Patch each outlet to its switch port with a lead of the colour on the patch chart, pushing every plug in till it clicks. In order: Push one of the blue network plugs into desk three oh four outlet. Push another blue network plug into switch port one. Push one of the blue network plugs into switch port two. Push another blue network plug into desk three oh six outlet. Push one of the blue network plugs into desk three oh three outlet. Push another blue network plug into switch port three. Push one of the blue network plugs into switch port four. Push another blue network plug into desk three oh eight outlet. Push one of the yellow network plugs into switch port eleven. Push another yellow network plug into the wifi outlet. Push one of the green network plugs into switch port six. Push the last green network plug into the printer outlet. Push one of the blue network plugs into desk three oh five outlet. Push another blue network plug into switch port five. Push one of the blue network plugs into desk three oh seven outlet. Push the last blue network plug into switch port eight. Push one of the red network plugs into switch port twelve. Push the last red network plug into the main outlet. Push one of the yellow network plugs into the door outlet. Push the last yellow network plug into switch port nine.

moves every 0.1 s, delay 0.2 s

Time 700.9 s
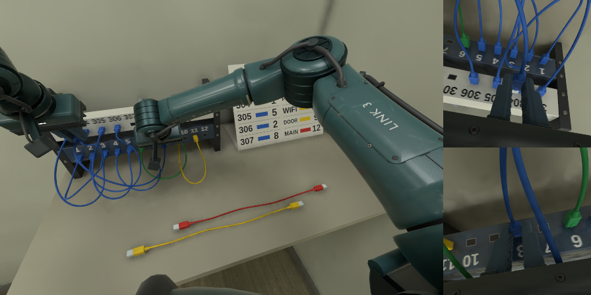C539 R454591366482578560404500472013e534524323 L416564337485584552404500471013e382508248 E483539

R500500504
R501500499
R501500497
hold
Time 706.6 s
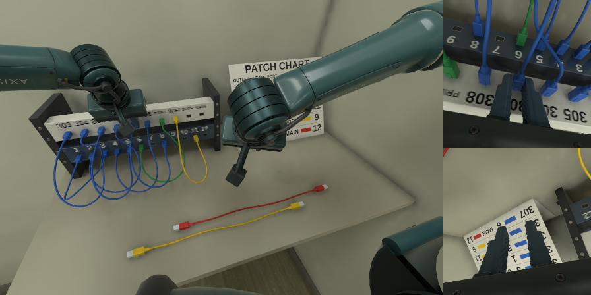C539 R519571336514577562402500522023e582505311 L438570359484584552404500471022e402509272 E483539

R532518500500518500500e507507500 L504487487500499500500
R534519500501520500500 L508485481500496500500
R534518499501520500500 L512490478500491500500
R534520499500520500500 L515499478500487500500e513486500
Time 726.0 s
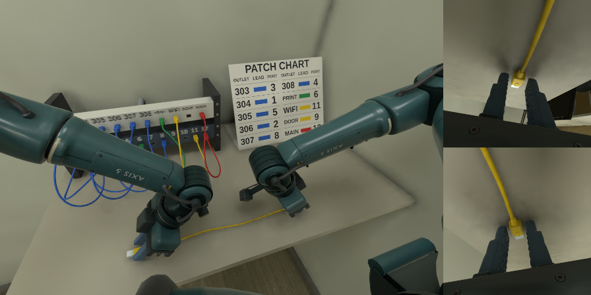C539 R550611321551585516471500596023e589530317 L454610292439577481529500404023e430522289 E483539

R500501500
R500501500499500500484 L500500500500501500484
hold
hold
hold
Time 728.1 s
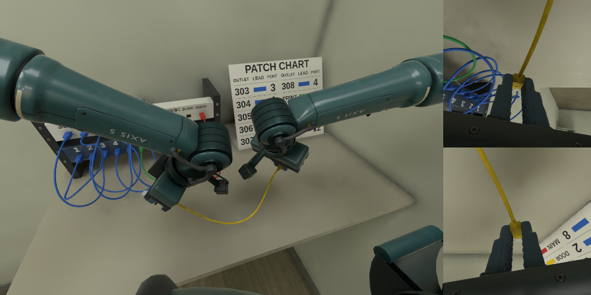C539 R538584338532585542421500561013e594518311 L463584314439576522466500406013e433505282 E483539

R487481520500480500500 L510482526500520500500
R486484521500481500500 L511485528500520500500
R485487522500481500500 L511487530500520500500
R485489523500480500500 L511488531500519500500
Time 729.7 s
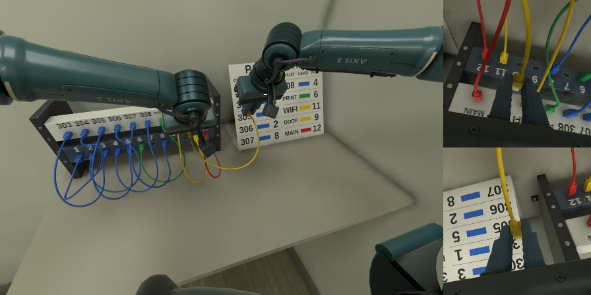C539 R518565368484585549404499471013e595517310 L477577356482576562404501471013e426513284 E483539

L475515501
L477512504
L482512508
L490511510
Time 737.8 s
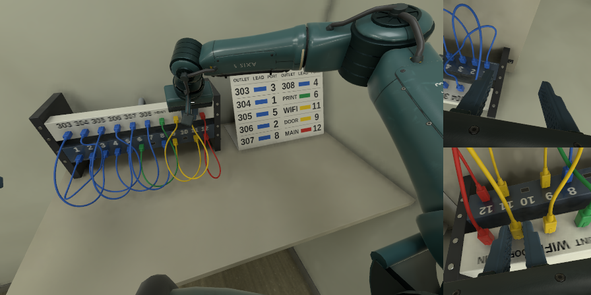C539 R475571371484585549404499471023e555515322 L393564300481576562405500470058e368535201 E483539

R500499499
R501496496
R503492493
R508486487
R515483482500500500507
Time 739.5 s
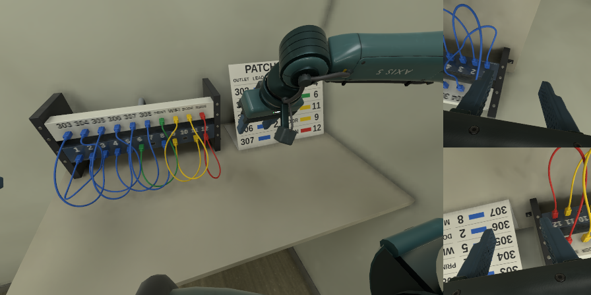C539 R524564343484585550404499470057e608520299 L393564300481576562405500470058e368536201 E483539

R511501496
R504500499500500499503
R501500500
R500500500500500500500
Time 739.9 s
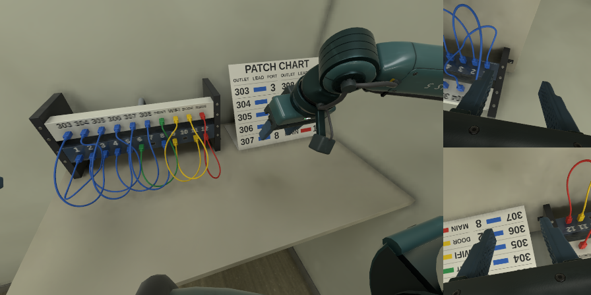C539 R532564340484586549405500470058e613524295 L393564300481576562405500470058e368535201 E483539

hold
hold
hold
hold
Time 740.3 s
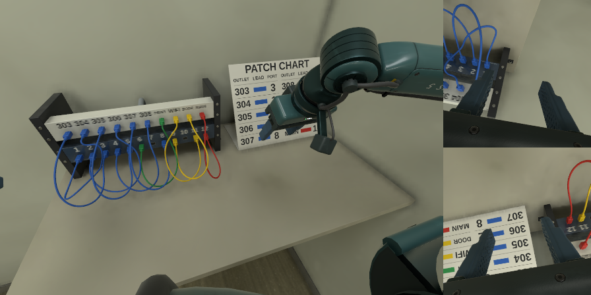C539 R532564340484585550405500470060e613524295 L393564300481576562405500470058e368535201 E483539

hold
hold
hold
hold
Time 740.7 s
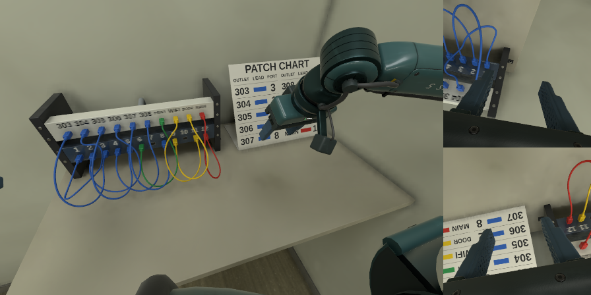C539 R532564340484585549405500470060e613524295 L393564300481576562405500470058e368535201 E483539

done
